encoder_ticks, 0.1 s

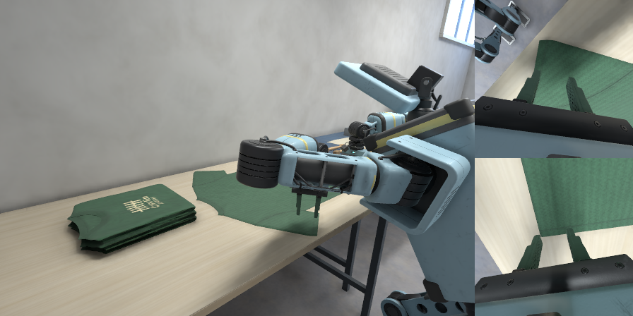R joints 144 57 -116 120 -84 78 -35, 448 -272 60, 0 0 -100, 100 8 0, 43. L joints 135 58 -105 142 92 -82 27, 342 219 57, 0 0 -100, 83 56 0, 46. Torso joints 333. Base. Camera -131 917 484, 74 -61 -29, -63 -77 2
3684,2699,733,3416,1097,2936,1652,43,3590,2707,858,3662,3094,1112,2356,46,333,0,0,2048

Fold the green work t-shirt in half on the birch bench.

3690,2697,704,3418,1088,2914,1691,40,3589,2706,837,3676,3075,1125,2348,46,332,0,0,2048
